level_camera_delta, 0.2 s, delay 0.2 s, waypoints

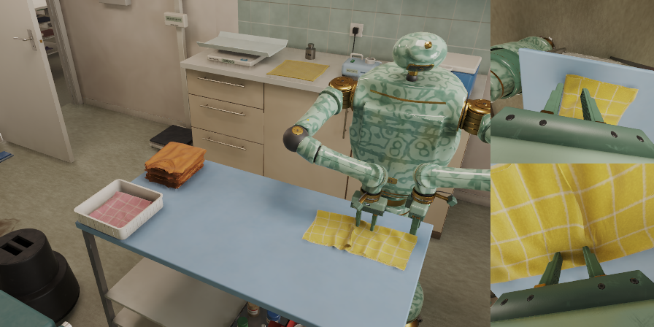R 408 987 1179, 0 100 0, -87 0 49, 40. L 554 945 1112, 0 100 1, -54 0 -84, 34. Base. Camera 1001, -1 52 85, 100 2 0

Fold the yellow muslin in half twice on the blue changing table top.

R500502499500499500500 L507510510500493500500 B500500500
